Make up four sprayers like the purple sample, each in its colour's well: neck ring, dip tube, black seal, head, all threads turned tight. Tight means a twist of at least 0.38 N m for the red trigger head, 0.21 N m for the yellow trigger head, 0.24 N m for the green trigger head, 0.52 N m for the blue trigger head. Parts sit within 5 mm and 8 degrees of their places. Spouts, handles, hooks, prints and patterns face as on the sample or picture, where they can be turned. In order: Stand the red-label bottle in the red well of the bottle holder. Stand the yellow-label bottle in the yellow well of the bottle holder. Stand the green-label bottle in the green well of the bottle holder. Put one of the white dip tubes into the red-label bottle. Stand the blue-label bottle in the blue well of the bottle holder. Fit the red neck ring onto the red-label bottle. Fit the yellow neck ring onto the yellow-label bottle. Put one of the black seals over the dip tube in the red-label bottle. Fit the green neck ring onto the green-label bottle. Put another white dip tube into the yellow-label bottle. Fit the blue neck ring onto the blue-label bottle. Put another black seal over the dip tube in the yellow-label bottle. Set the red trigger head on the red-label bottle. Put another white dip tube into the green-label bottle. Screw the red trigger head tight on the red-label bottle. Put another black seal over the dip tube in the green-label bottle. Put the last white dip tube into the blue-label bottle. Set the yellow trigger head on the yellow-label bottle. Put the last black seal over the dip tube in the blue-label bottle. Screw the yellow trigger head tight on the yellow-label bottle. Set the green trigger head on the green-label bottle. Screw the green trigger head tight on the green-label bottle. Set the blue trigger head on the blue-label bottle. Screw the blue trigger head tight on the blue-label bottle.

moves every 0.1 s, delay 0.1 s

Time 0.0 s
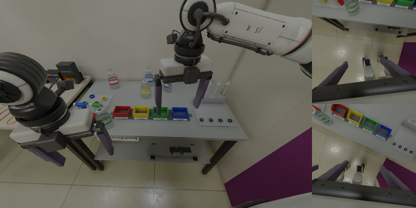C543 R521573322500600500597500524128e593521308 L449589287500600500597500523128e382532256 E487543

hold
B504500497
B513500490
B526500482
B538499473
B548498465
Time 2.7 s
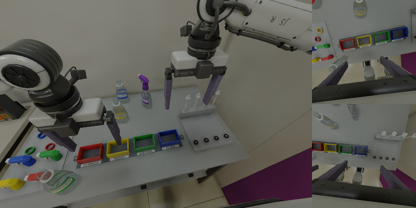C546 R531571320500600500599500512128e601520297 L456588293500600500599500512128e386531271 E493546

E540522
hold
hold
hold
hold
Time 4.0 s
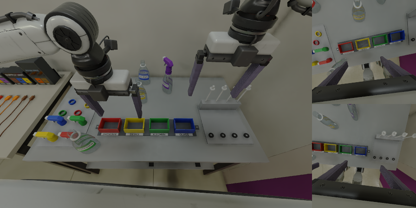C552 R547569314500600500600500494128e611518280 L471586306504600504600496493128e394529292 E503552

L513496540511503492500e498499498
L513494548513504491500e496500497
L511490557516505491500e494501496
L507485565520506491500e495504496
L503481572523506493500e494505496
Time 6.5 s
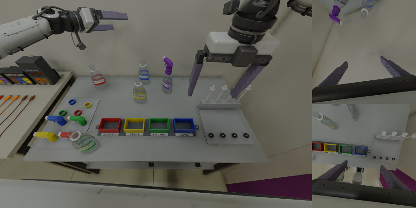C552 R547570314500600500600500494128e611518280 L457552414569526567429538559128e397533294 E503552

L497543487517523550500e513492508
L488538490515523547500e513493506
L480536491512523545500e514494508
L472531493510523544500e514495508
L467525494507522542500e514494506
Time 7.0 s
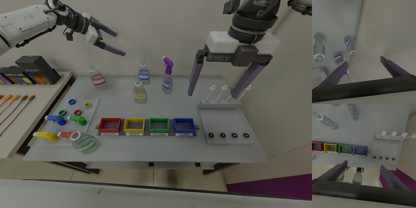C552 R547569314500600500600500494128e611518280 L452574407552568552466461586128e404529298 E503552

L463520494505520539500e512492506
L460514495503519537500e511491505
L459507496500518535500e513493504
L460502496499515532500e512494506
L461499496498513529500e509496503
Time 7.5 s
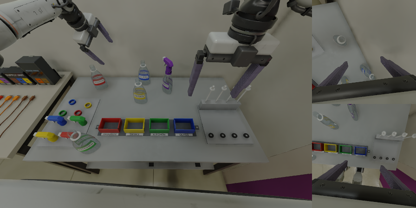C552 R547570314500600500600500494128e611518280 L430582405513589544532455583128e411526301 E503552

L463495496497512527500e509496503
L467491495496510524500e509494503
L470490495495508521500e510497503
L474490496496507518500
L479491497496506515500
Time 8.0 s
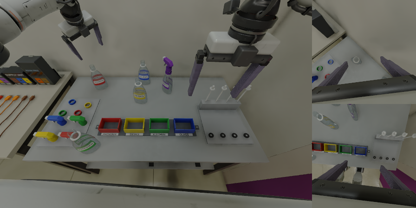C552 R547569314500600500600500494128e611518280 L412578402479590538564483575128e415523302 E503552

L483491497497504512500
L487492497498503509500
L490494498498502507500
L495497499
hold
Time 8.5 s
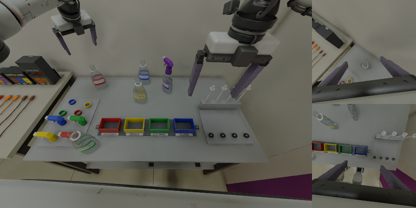C552 R547570314500600500600500494128e611518280 L404574401465587536571500571128e417521303 E503552

hold
hold
L500507500500500500460
L500515500500500501460
L499527500500500501460
L499535500500500500500
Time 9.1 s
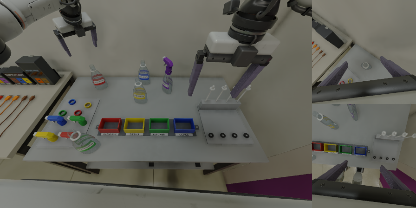C552 R547570314500600500600500494128e611518280 L404577401464586535571500571128e417523303 E503552

L500534499
L500528499500500500460
L500517500500500500463
L500508500
hold
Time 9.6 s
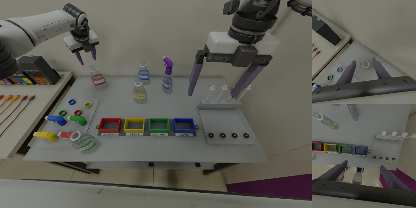C552 R547570314500600500600500494128e611518280 L403592400464586535570501571055e415530303 E503552

L500501500
hold
hold
hold
R495502504501499500460 L501506501
R488505510503497500460 L502513501
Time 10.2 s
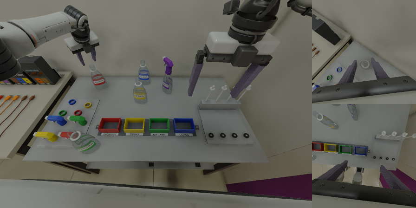C552 R546570314500600500600500495128e611518280 L403593401464586535571500571055e415530303 E503552

R477509520505495500460 L501518501
R467512527507493500460 L500518500
R461513531508492500461 L500515500
R460513532509492500500 L500512500
R461514532509492501500 L500508500
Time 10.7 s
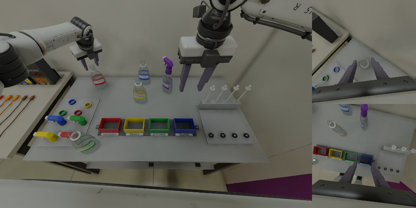C552 R530575327500599511600499506055e600519288 L404602401464587535570500571055e416534303 E503552

R461513532509492502500 L501505500500500500466
R460513532510492502500
R460513532510492502500
R460513532509492502500
R460513533509492503500
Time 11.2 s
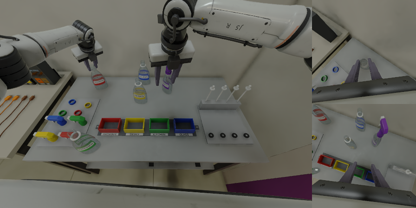C552 R508583345495596527598499521055e583523297 L404604401464586535570500571026e416535304 E503552

R460513533509492503500
R460513532509492503500
R459512531509492503500
R461512530509492504500 L500499500
R467510526508493504500 L500493500
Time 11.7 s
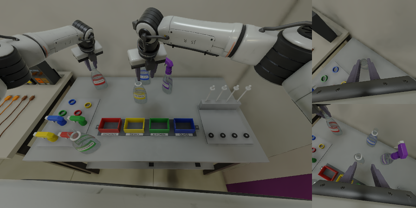C552 R486590362485591539593500536055e564529300 L404604401464587535570500571026e416535303 E503552

R475508521506495503500 L501485498
R485504513504497502500 L506479488500502500500e478488492
R492502506 L510477477500504500500
L515483466500506499500
R500500501501500500500 L519491458499507499500
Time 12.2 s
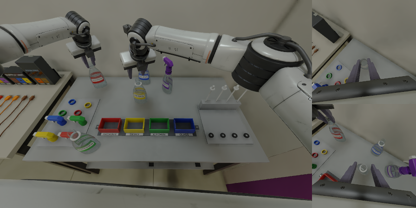C552 R476593370479587544591500542055e554533300 L407595394466586537574500568026e407530300 E503552

L521495453499508500500
L522496452499508500500
R500499500 L522496451499508500500
L522495450499508500500
L523495450499508500500
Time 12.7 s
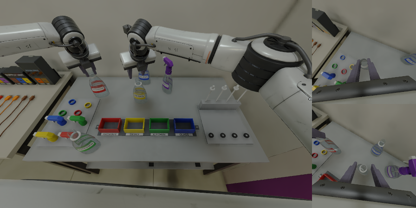C552 R476593370479587545591500542055e554533300 L419592368472586542583500556026e388525286 E503552

L523495451499508500500
L523496451498508499500
L522496451498508499500
L522497451499508500500e493494489
L522499452499508500500
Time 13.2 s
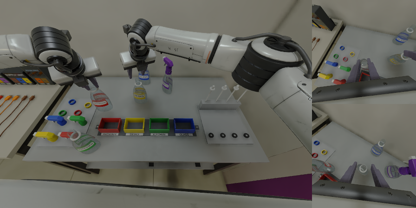C552 R476593370479587545591500542055e554533300 L432589341479586546591500542026e380525277 E503552

L519502458499507500500
L516504467499505500500
L510504479499503500500
L506502489499502500500
L502501495
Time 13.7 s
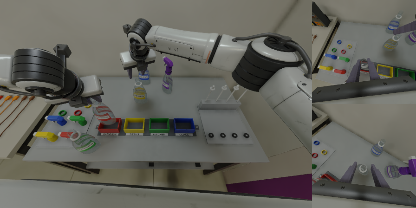C552 R476593370479587545591500542055e554533300 L440589323484586548595500532026e378524274 E503552

hold
hold
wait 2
R501507499 L500506500500499500500
R501514499 L500513500500498500500
R501518500 L500517500
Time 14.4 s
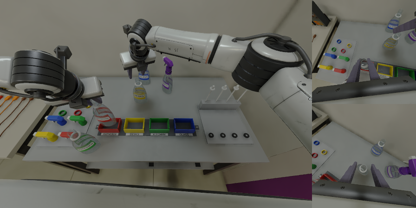C552 R476594370479587545591500542055e555534300 L440591323484587547595500533026e379524275 E503552

R500518500 L500517500
R500515500 L500516500
R500512499 L500515500
R501508499 L500512500
R500504500500500500466 L500509499
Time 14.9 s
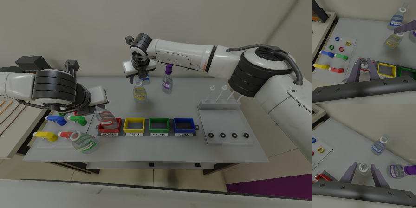C552 R476603370479587545591500542055e555538300 L440600323483587547594500534026e379528276 E503552

L500506500
R500501500 L500503500500500500529
L500501500
R500500500
hold
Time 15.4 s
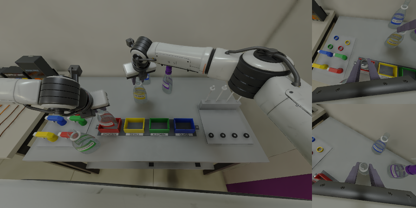C552 R476604370479587545591500542026e555539300 L440603323483587547594500534032e379530277 E503552

hold
hold
R500498500 L500499500
R500493500 L500493500
R500486498 L500485499
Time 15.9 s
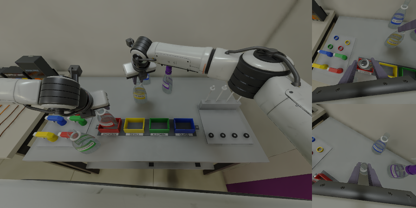C552 R476604370479587545591500542026e555539300 L440603323483587547594500534055e379529277 E503552

R499479488500499500500 L498477496498500499500
R498475476500498500500 L494473491496501498500
R497478463500497500500 L488482481491501497500
R496486454500497500500 L483495473486502496500
R496490450499497500500 L481502469484502495500
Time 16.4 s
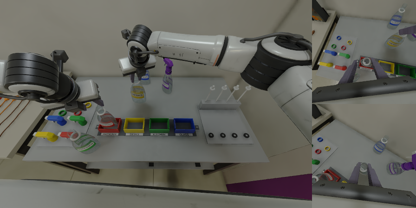C552 R475593360477586545589500545026e560532300 L437592318486590541595500533055e375526270 E503552

R496491449499497500500 L480504467483502495500
R496493450499497500500 L480504467483503495500
R496497452499497499500 L481504468484503495500
R496501458499497499500 L484503473487502497500
R497503467 L487503479489501498500
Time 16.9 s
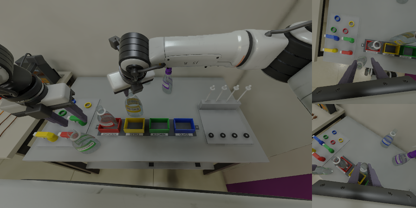C552 R473589332475586544587500550026e565527300 L427594300497599511596499527055e366531251 E503552

R498503480499499500500 L492502487493501499500
R499502490 L496501494496500499500
R500501496500499500500
hold
L500500500
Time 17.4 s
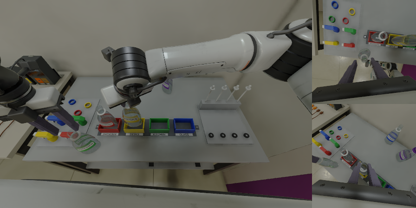C552 R473590322474587543586500552026e565526300 L423594294501600500596500526055e365532246 E503552

hold
hold
R500506500500499500500 L501507499
R500513500 L502514499
R500516500500499500500 L501517500
R500517500 L500517500
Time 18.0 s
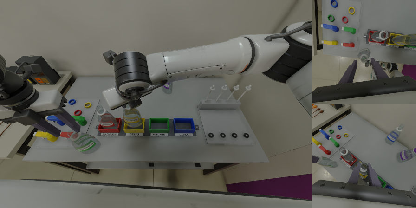C552 R473592322474587543585500553026e565528300 L423597293500600500596500526055e365533246 E503552

R500516500 L500515500
R500514500 L500512500
R500512499 L500508500
R500509500 L500505500500500501466
R500506500
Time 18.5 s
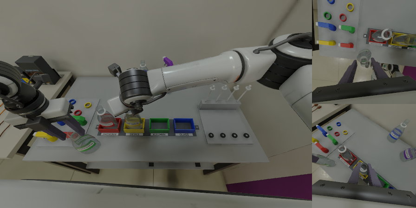C552 R473601322473586543585500553026e565532300 L423605293500600500596500526055e365534246 E503552

R500504500500500500529
hold
hold
hold
hold
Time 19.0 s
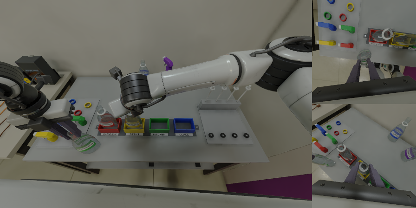C552 R473603322473586543585500553049e565533300 L423605293499600500596501526026e365534247 E503552

hold
R500499500 L500499500
R500493500 L500493500
R501485500 L502485501500501499500
R507476502 L509473503500502500500
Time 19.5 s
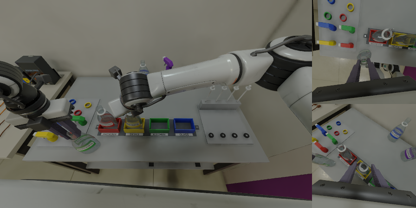C552 R472601322473586543585500553055e565532300 L423604293499600500596501526026e365534247 E503552

R515471505500501500500 L519464506500503500500e508483523
R529479509500503500500 L529463510500506500500
R542491514501504501475 L536465512500507500500
R548498516501504501500 L540466513500507500500
R550500516501504500500 L540466513500507500500
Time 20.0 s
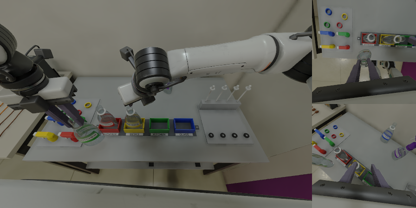C552 R485590326474586544587500550055e577527298 L435586298500600500598500518026e371524261 E503552

R549500516501504500500 L539467513500508499500
R549500516501505500500 L539467513500508499500
R550501516501505500500 L539467513500507500500e534473528
R550500516501504501500 L540468513500507500500
R550500516501504501500 L541470513500508499500
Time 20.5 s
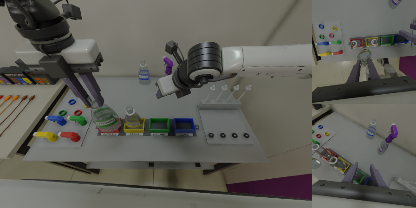C552 R512590335477585548590500543036e602528289 L457567305499600500600501504026e388510280 E503552

R550500516501505500500 L543474514501508499500
R550500516501505500500 L545485515501508500500
R550500516501504500500 L547498516500509500500e543491520
R550500516501504500500 L544513515500509499500
R550500516501505500500 L538526513501507499500
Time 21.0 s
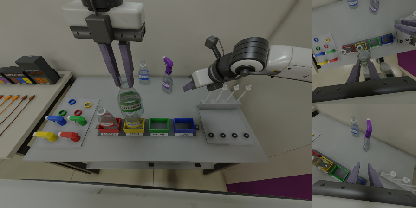C552 R540590344480583551593500536030e620530274 L482557313499600499599501488026e411502293 E503552

R549500516502505500500 L531537511501506499500
R547500516502504500500e515500477 L526544509501505499500
R540501513501504500500 L523547508500504500500
R531501510 L521546508500504500500
R520501506500502500500 L518539507501504499500
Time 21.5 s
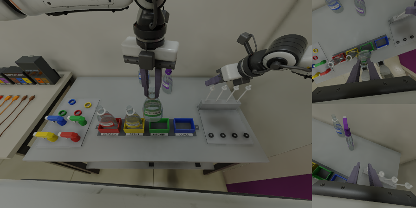C552 R566591352484582555596500528030e629531261 L499577319499600499597501477026e426510302 E503552

R510500503 L514529505501503499500e513512505
L509517503
L505509501500501500500
hold
hold
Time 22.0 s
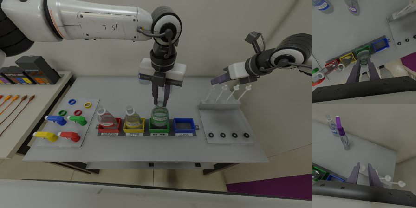C552 R572591354485582555597500526030e630532259 L506591321500600500596500472026e433517305 E503552

R500500500
hold
hold
R500506499 L499506501500498500500
R499512497 L499513502500497500500
R499515498 L500517501
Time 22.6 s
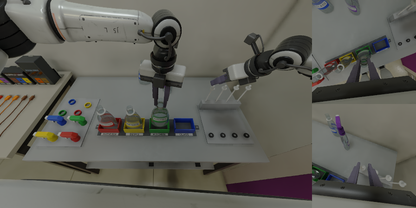C552 R572592354485582555597500526030e630532259 L506593321499600500597500474026e433517305 E503552

R499513499 L500517500
R500510499 L500516500
R500506500501500500477 L500514500
L500512500
L500509500
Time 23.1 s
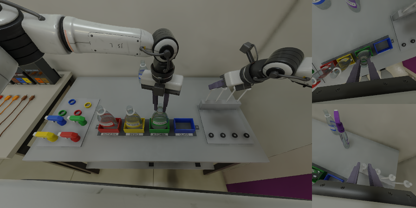C552 R572598353485582556597500526030e630534259 L506602321499600500597500475026e433522306 E503552

L500506500
L500503500500500500530
hold
hold
hold
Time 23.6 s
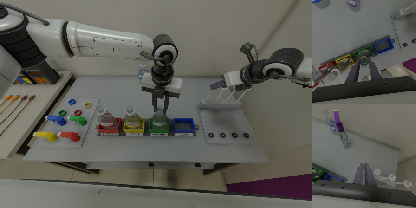C552 R572598353485582556597500526009e630534259 L506604321500600500597500475042e434523306 E503552

hold
hold
L500499500
L500493500
L500485501
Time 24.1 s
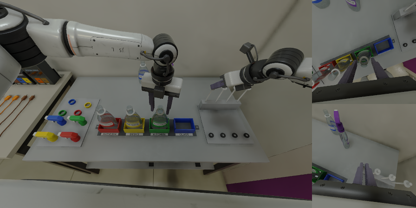C552 R572598353485582556597500526009e630534259 L506604321499600500597501475056e434523306 E503552

L498476506501500499500
L496471515503500499500
L492480530507500498500
L488492544509500498500e490496498
L485500551510500498500e489499498
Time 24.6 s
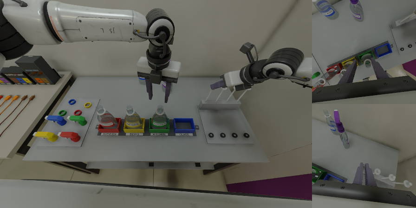C552 R572598353485582556597500526009e630534259 L503592331502600507597500475056e431518305 E503552

L486501553511500497500
L486501553512500497500
L486500553512500497500
L486500553512500497500
L486500553512500497500
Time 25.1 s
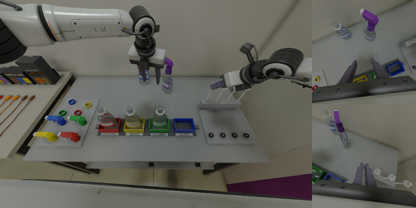C552 R572598353485582556597500526009e630534259 L495593361507596527597500474056e426520305 E503552

L486500552512500497500
L485500552512500497500
L485500553512500497500
L486500553512500497500
L487499552511500497500
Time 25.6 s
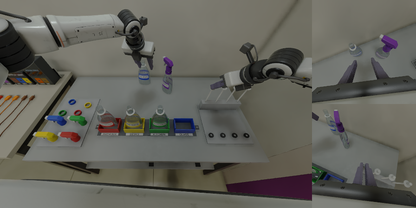C552 R572598353485582556597500526009e630534259 L487593390512587547597500474056e425526305 E503552

L488499549511500497500
L490500542510500497500
L492500533508500498500
L495499521505500498500
L499499510503500499500
